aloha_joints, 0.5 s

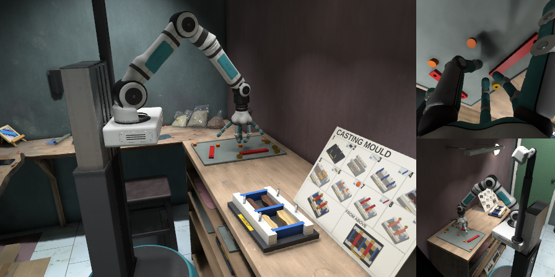R joints -24 38 104 -1 38 115, 548 211 69, 0 -1 -100, -1 -100 1, 30, tips 0 -23 147, 113 -37 129, 14 18 147, -14 18 147, -113 -37 129. Torso joints 713. Base. Camera 295 -1234 584, 6 94 -33, 100 -7 -3
[-0.411, 0.664, 1.807, -0.016, 0.670, 2.006, 0.19, 0.000, -0.023, 0.147, 0.113, -0.037, 0.129, 0.014, 0.018, 0.147, -0.014, 0.018, 0.147, -0.113, -0.037, 0.129, 0.713, 0.000, 0.000, 0.000]

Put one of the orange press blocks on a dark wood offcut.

[-0.496, 0.766, 1.709, 0.000, 0.656, 2.156, 0.19, 0.000, -0.023, 0.147, 0.113, -0.036, 0.129, 0.013, 0.018, 0.147, -0.013, 0.018, 0.147, -0.113, -0.037, 0.129, 0.713, 0.000, 0.000, 0.000]
